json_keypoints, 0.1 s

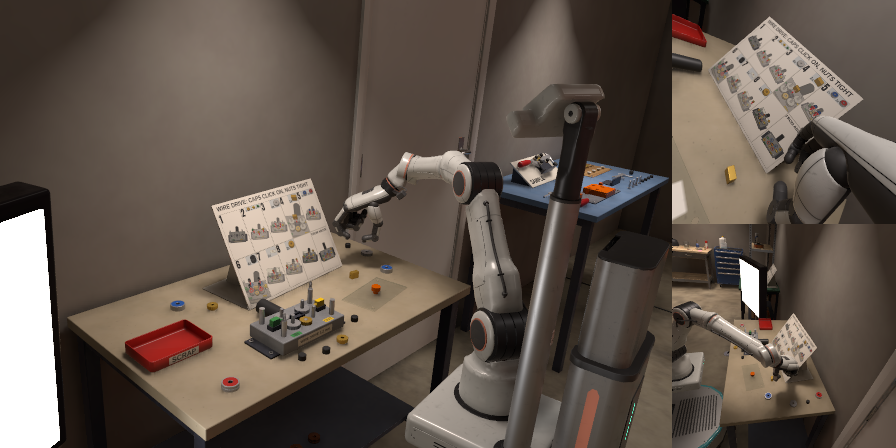R 663 -286 95, 6 3 -100, 88 47 6, 19, tips 24 39 155, 24 95 157, 8 62 105, -14 57 94, -30 56 84. Base. Camera -326 1218 794, 55 -77 -34, -80 -60 6
{"arm": {"points": [656.0, -288.8, 214.6, 646.0, -294.7, 93.6, 680.1, -276.5, 96.1], "thumb": [24.4, 38.5, 155.1], "index": [24.2, 95.5, 156.8], "middle": [8.4, 61.7, 105.1], "ring": [-14.1, 57.1, 93.7], "little": [-30.0, 55.5, 84.4]}, "base": [0.0, 0.0, 0.000]}

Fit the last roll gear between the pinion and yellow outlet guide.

{"arm": {"points": [670.5, -339.5, 206.9, 660.5, -345.6, 85.9, 694.4, -327.0, 88.4], "thumb": [24.3, 38.6, 155.1], "index": [24.2, 95.2, 156.7], "middle": [8.3, 61.8, 104.7], "ring": [-14.2, 56.9, 93.7], "little": [-29.6, 55.6, 84.5]}}
